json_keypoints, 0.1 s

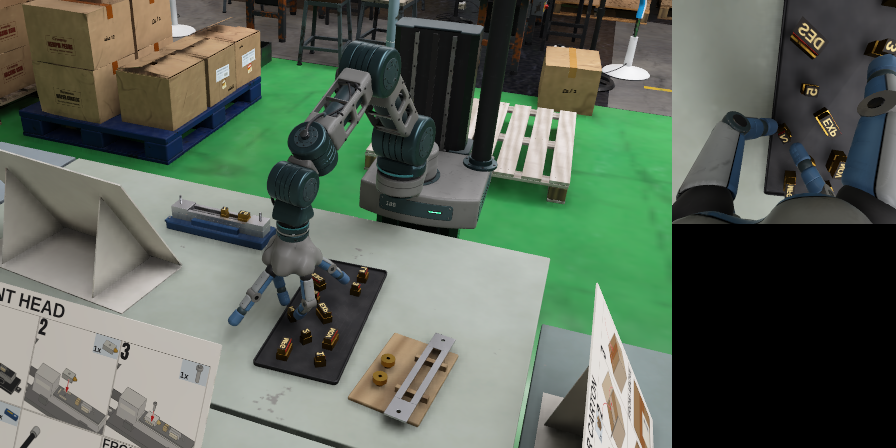R 640 -92 889, 0 -1 -100, 59 81 -1, 30, tips 0 -25 157, 124 0 138, 0 24 157, -124 0 138. Base. Camera 1657 306 1703, -83 -26 -50, -32 95 4
{"arm": {"points": [640.0, -91.7, 1008.6, 625.2, -112.6, 888.8, 654.7, -72.4, 888.5], "thumb": [0.0, -24.7, 157.3], "index": [123.8, 0.0, 137.9], "middle": [0.0, 24.2, 157.1], "ring": [-124.1, 0.0, 138.1]}, "base": [0.0, 0.0, 0.000]}

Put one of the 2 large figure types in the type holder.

{"arm": {"points": [640.1, -91.6, 1001.8, 625.5, -112.6, 882.0, 655.0, -72.3, 881.7], "thumb": [0.0, -24.7, 157.2], "index": [123.4, 0.0, 138.3], "middle": [0.0, 24.3, 157.1], "ring": [-123.5, 0.0, 138.7]}}
